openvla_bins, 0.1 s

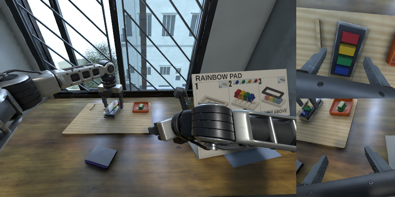R 51 100 381, -29 27 92, 91 -20 35, 80. L -190 40 588, 0 86 50, 99 7 -12, 80. Base. Camera 378, 0 -87 -50

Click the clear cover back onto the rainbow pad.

128 128 128 128 128 128 185 126 118 121 128 128 128 187 128 128 128
